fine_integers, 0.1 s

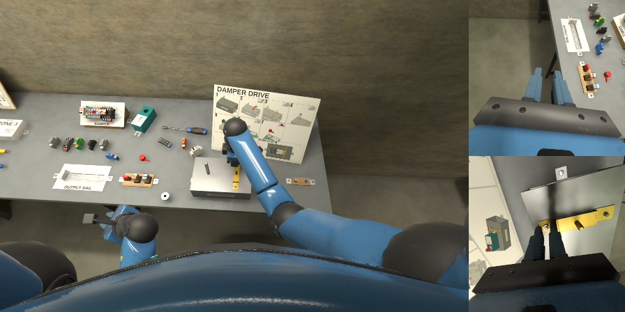R 503 -22 97, -1 0 -100, -99 15 1, 14. L 260 377 204, 26 72 -64, 94 -34 -1, 22. Base. Camera 96 -3 881, 49 -2 -87, -4 -100 0
50301,-2219,9707,20483,-23790,-126,1400,26002,37661,20412,-20255,-14195,-9408,2157,0,0,0

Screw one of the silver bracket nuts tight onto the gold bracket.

50240,-2253,9737,20972,-23344,-109,0,26002,37642,20420,-20254,-14194,-9409,2157,0,-1,0
